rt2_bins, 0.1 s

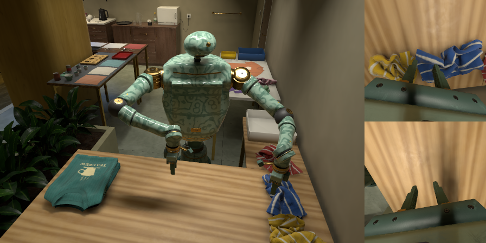R 409 -119 954, 1 0 -100, 99 -14 1, 40. L 518 356 933, 0 0 -100, -85 53 0, 40. Base. Camera 1362 -62 1801, -86 -1 -51, -1 100 0

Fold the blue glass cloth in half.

0 128 128 128 128 128 128 163 130 129 124 127 128 114 169 128 128 128
